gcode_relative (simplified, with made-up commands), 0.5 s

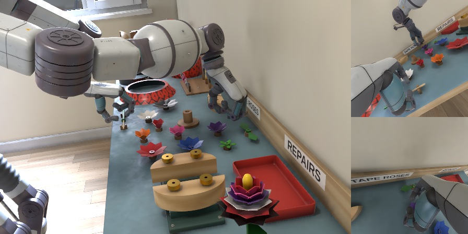R 833 -55 53, -27 22 -94, 73 -59 -35, 9, tips 24 37 133, 26 78 135, 8 54 92. L 494 71 32, 30 4 -95, -95 -9 -31, 11, tips 24 -36 133, 26 -79 135, 8 -54 93. Base. Camera 692 -1054 503, -1 92 -40, 99 -3 -10

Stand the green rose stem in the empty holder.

T1 G91 G1 X-1.1 Y1.6 Z-20.1 A0.0 B0.0 C0.0 S9.6
T2 G91 G1 X-1.6 Y-1.7 Z-14.7 A-0.4 B-0.4 C0.0 S9.5
T2 M100 (thumb) -0.1 -1.8 0.2
T2 M100 (index) 0.2 -1.2 0.5
T2 M100 (middle) 0.0 1.0 0.9
